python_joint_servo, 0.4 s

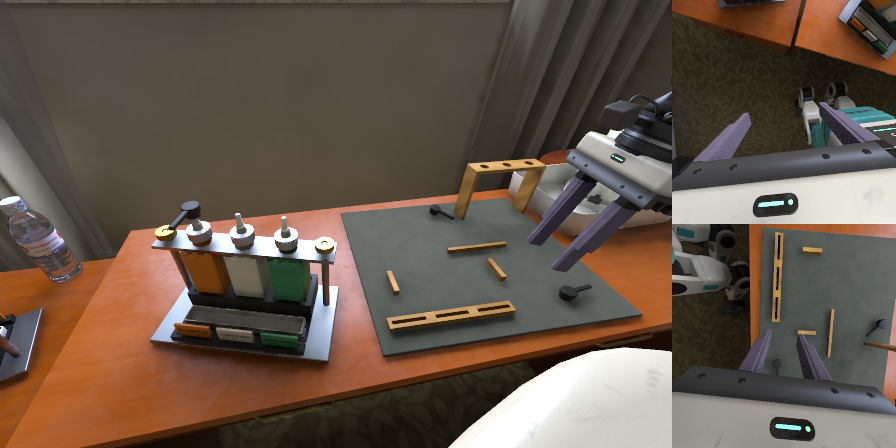R joints 107 117 -80 111 -73 109 -60, 233 -512 125, 13 23 -96, 86 -50 0, 48. L joints 6 138 33 100 -32 109 -147, 280 301 366, 0 0 -100, 0 -100 0, 128. Torso joints 209. Base. Head -34 37. Camera 142 -49 432, 66 -44 -61, -56 -83 0
right.servo_j([1.859, 2.035, -1.393, 1.943, -1.270, 1.898, -1.039])
right.gripper.move(0.048)
left.servo_j([0.111, 2.401, 0.576, 1.738, -0.559, 1.904, -2.570])
left.gripper.move(0.128)
torso.move(0.209)
base.move(0.000, 0.000, 0.000)
head.move(-0.593, 0.652)

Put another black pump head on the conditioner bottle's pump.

right.servo_j([1.549, 2.169, -1.362, 1.749, -1.260, 1.722, -1.418])
left.servo_j([0.110, 2.401, 0.578, 1.737, -0.560, 1.905, -2.569])
head.move(-0.592, 0.652)
